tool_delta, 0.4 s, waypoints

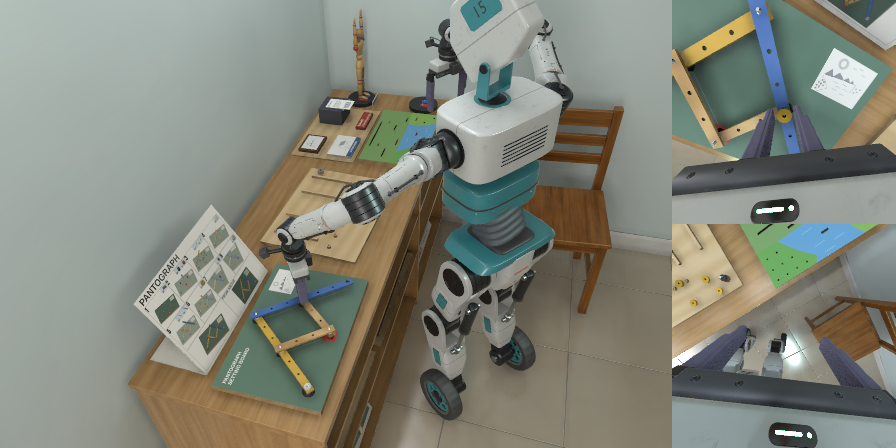R 311 1012 1778, 0 100 0, 85 0 53, 128. L -203 1275 1141, 0 100 0, -29 0 96, 33. Base. Camera 1344, -5 66 75, 100 8 0

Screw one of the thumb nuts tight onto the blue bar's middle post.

R500500500 L499500500500500390500 B500500500
